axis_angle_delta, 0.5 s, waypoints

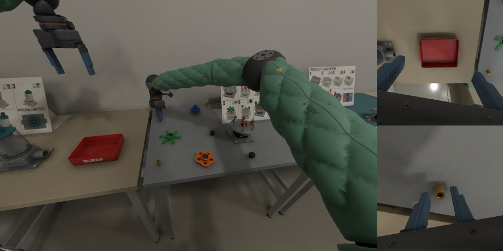R 775 326 35, 0 0 -100, -69 -72 0, 34. L 555 523 342, 0 1 -100, 11 -99 -1, 110. Base. Camera 147 24 450, 80 15 -58, 19 -98 0

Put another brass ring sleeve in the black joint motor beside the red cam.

right position: 0.0 0.0 -1.1; gripper: 0.0
left position: 0.0 0.0 0.0
base: 0.0 0.0 0.0
